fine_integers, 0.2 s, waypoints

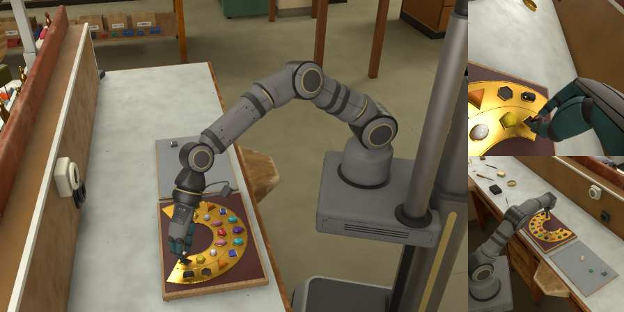R 449 431 43, 0 0 -100, 21 98 0, 3, tips 13 28 105, 13 50 106, 6 37 55. Base. Camera 154 1106 808, 20 -79 -57, -97 -23 -3
44939,43075,4347,-3342,-31225,35,293,1275,2810,10455,1310,5036,10554,564,3689,5520,0,0,0

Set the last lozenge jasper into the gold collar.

44791,43292,4256,-3027,-31306,-53,0,1291,3549,10237,1414,4343,10340,558,3685,5504,8,-8,1
